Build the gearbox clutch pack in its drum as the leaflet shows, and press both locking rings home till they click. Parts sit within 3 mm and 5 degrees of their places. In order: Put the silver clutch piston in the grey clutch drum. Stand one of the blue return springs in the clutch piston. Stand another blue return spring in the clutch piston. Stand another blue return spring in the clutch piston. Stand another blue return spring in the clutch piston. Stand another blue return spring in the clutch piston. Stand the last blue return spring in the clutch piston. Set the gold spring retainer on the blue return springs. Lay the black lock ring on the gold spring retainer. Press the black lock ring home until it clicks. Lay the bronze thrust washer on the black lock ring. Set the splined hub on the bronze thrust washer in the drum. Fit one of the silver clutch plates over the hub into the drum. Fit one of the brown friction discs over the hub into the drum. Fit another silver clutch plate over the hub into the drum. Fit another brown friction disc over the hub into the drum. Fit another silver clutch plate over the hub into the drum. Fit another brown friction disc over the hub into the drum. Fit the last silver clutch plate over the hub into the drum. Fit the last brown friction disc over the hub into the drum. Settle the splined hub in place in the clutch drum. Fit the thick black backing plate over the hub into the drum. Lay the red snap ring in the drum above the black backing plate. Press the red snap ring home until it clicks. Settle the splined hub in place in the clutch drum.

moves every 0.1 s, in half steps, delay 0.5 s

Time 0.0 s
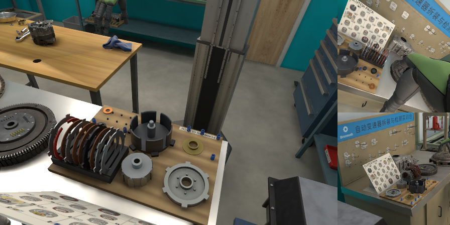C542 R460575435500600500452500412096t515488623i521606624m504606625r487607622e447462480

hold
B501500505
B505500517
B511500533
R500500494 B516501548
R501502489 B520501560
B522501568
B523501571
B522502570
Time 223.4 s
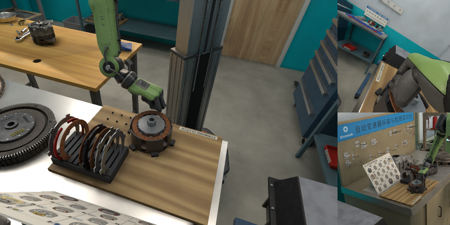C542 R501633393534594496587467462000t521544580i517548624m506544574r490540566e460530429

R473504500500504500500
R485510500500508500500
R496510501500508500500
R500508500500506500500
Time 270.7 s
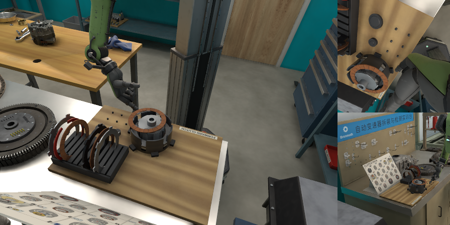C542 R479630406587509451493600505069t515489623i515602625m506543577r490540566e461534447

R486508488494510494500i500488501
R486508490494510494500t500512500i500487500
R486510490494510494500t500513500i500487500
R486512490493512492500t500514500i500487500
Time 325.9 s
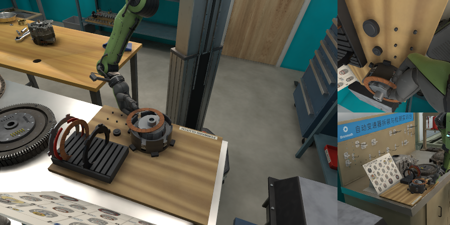C542 R479638396566488426508599491009t515529624i515564625m506543575r490540566e482557445

Ri500495500
Rt500504500i501495500
R501496496502498499500i500499500
R503486489504496499500t500504499i501495498m500500499r500500499
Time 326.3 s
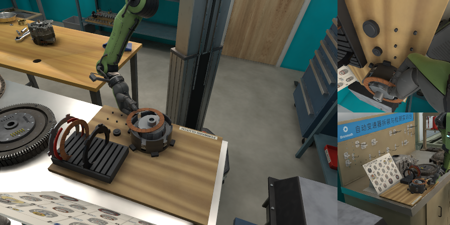C542 R479639396567488426508599491000t515536624i516557625m506543575r490540566e482557444

R503480482503494497500t500508497i501491497m500500497r500500497
R505478484503494497500t501512496i502490496
R509480482505494496500t501513495i501493497m500500497r500500497
R514480485508494498500t501512496m500500497r500500497
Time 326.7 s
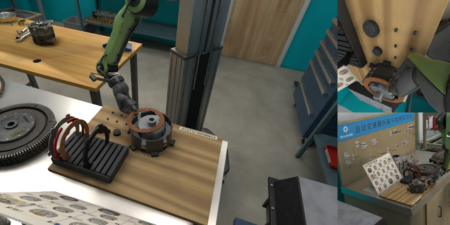C542 R479639396567488426508599491000t515538625i516554626m506543574r490540566e482557445

R519480486507494496500i501494497m500500497
R523480486509494495500m500500497r500500497
R519486488
R509492495504498499500t502512496m500500497r500501497
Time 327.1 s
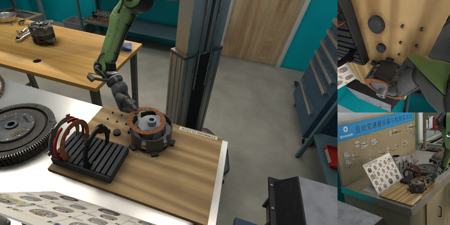C542 R479635393569488429510599494000t515537625i517550625m506544572r490540564e477552445

hold
Rm500500497r500501498
hold
R501502502501502497500i501495498m500501498r500501498
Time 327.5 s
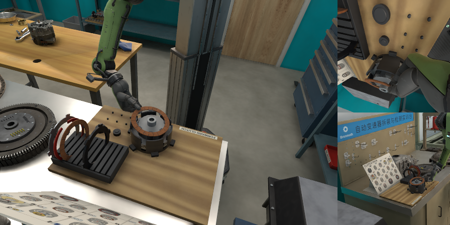C542 R483631390572491431513599500000t515537625i517550625m506544569r490540561e472546445

R501508504506506498500
R499512504508508498500
R499512504504508499500
R501510504
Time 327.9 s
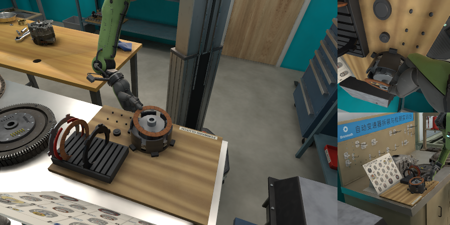C542 R484630389573492432514599502000t515537625i517550625m506544565r490542557e471544445

R500506506500504500500
R498504507499504498500
R496504508497502499500
hold
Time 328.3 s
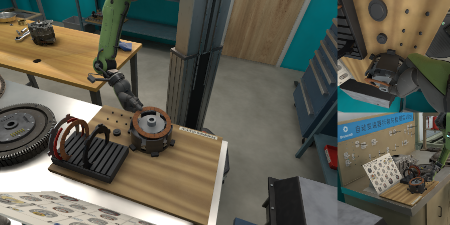C542 R484632390570493429515599505000t515537625i517550625m506545564r490542556e471544445

Rt503513496m500501499r500501500
hold
hold
R498506507497504497500
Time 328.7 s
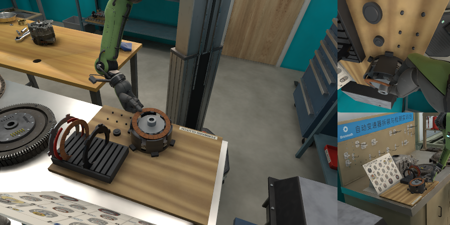C542 R484634390568492427516599505000t515537625i517550625m506545564r490542556e473547446

R501510508492508494500
R501512508489508493500
R501512508491508492500
R501514508494508494500
